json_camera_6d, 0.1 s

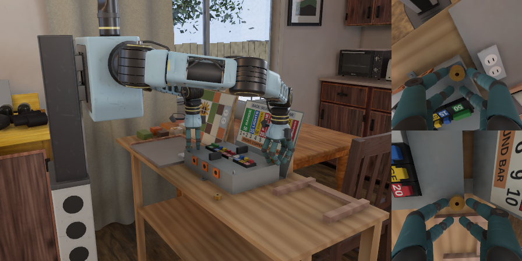R 284 102 1192, 1 96 27, 89 -14 45, 30, tips 18 -23 131, 19 24 131, -19 12 128, -19 -13 128. L -9 62 1362, 1 97 26, -3 -26 97, 30, tips 18 24 131, 19 -23 130, -19 -12 128, -19 12 128. Base. Camera 497, -2 -96 -26
{"right": {"position": [0.284, 0.102, 1.192], "rotation": [-0.465, -0.231, 0.854, 0.885, -0.136, 0.445], "gripper": 0.030, "thumb": [0.018, -0.023, 0.131], "index": [0.019, 0.024, 0.131], "middle": [-0.019, 0.012, 0.128], "ring": [-0.019, -0.013, 0.128]}, "left": {"position": [-0.009, 0.062, 1.362], "rotation": [-0.999, 0.021, -0.026, -0.030, -0.259, 0.965], "gripper": 0.030, "thumb": [0.018, 0.024, 0.131], "index": [0.019, -0.023, 0.130], "middle": [-0.019, -0.012, 0.128], "ring": [-0.019, 0.012, 0.128]}, "base": [0.000, 0.000, 0.000]}

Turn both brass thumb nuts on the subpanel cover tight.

{"right": {"position": [0.283, 0.101, 1.197], "rotation": [-0.548, -0.210, 0.810, 0.836, -0.159, 0.525], "gripper": 0.035, "thumb": [0.018, -0.025, 0.131], "index": [0.019, 0.027, 0.131], "middle": [-0.019, 0.025, 0.131], "ring": [-0.019, -0.023, 0.131]}, "left": {"position": [-0.014, 0.061, 1.363], "rotation": [-0.992, 0.051, -0.117, -0.126, -0.262, 0.957], "gripper": 0.035, "thumb": [0.018, 0.026, 0.131], "index": [0.019, -0.025, 0.131], "middle": [-0.019, -0.023, 0.130], "ring": [-0.019, 0.023, 0.130]}, "base": [0.000, 0.000, 0.000]}
